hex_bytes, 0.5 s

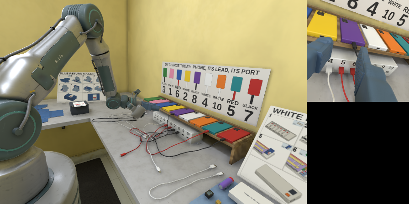R 32 278 824, 93 23 27, 29 -9 -95, 40. Base. Camera 426, 1 28 96, 100 -4 0

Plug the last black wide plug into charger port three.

6AB38553C6507638678E3800800800
